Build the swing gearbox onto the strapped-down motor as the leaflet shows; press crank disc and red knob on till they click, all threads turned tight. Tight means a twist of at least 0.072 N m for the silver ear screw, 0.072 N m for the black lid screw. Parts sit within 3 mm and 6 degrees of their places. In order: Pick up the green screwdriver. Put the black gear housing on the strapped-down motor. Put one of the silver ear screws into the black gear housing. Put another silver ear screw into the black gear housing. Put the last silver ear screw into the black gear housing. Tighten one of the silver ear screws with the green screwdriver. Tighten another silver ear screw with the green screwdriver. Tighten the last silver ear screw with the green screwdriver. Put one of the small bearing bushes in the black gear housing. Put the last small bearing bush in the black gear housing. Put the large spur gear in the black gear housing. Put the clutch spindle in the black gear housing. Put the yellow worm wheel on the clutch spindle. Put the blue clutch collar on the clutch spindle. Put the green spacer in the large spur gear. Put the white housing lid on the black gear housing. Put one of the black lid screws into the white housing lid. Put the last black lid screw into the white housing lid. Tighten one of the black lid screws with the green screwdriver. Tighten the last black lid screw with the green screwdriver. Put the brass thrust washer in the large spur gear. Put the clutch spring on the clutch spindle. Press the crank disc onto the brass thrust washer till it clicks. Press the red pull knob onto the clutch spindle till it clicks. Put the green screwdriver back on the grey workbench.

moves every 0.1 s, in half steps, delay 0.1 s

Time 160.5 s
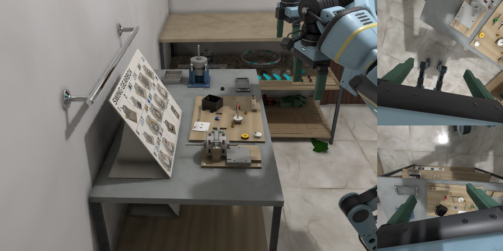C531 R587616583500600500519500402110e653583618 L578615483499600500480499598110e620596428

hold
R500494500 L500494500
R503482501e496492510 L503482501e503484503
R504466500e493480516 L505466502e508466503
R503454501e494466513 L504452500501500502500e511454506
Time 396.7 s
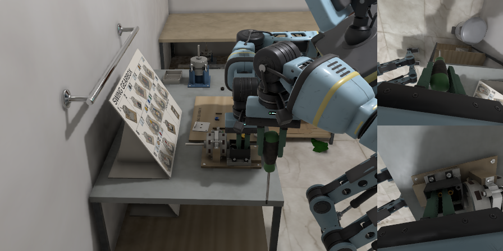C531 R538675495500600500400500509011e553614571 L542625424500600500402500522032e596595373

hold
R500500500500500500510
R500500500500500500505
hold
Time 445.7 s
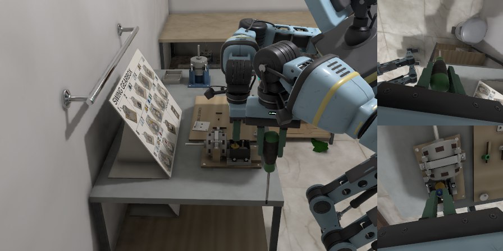C531 R533662496500600500508500600013e554604571 L542625424500600500402500522031e596595373

hold
hold
R502500499500500500508
R503500500
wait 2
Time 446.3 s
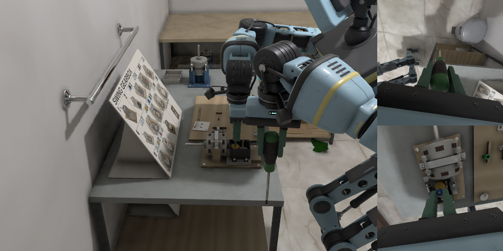C531 R533662496500600500508500600013e554604571 L542625424500600500402500522031e596595373

R503500500
hold
R503502500
R500506500
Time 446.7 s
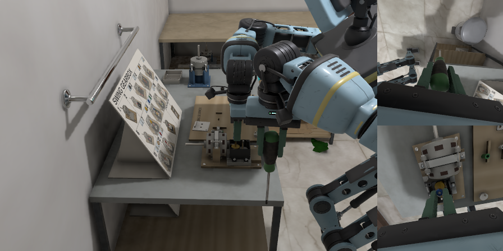C531 R534662496500600500508500600014e554604571 L542625424500600500402500522031e596595373

R500510500
R500514500
R500516500
R500514500
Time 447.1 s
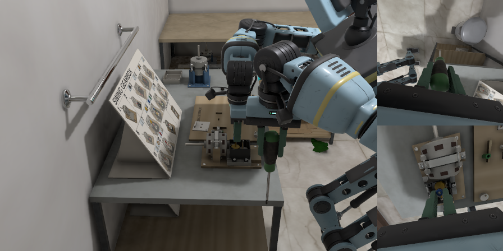C531 R534663496500600500508500600014e553605571 L542625424500600500402500522031e596595373

R500510500
R500510500
R500510500
R500510500
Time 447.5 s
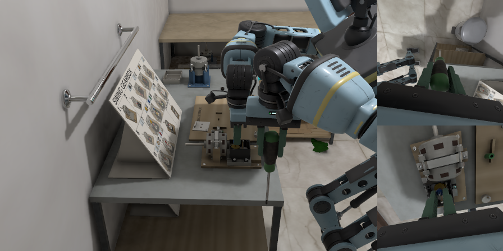C531 R534666496500600500508500600014e553606571 L542625424500600500402500522031e596595373

R502512499
R502512499
R500510500
R500508500
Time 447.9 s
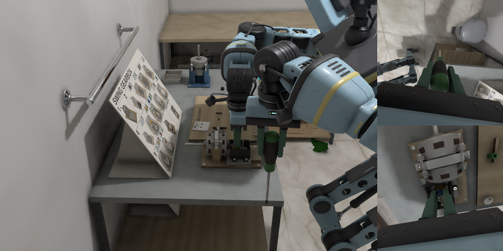C531 R534668496500600500508500600014e553607571 L542625424500600500402500522031e596595373

hold
hold
R500502500500500500510
R500502500500500500506
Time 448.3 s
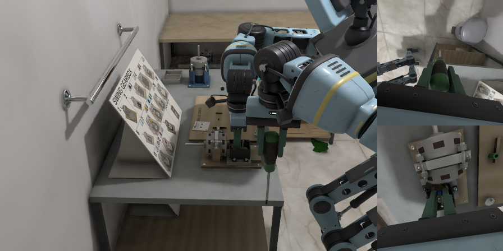C531 R534669496500600500508500600014e553608571 L542625424500600500402500522031e596595373

hold
hold
R500494500
R500476500
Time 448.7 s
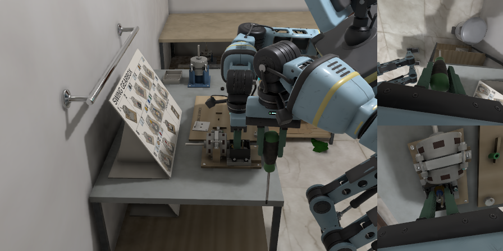C531 R534669496500600500508500600020e553608571 L542625424500600500402500522031e596595373

R497456507
R492452527
R487460548
R480488570
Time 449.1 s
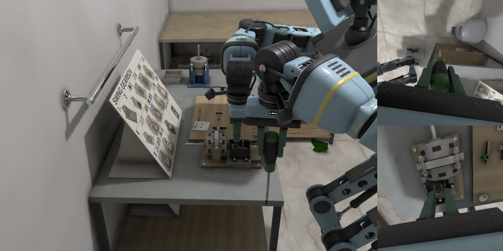C531 R534663497500600500508500600020e554604573 L542625424500600500402500522031e596595373

R479514581
R476524585
R475526583
R478526577
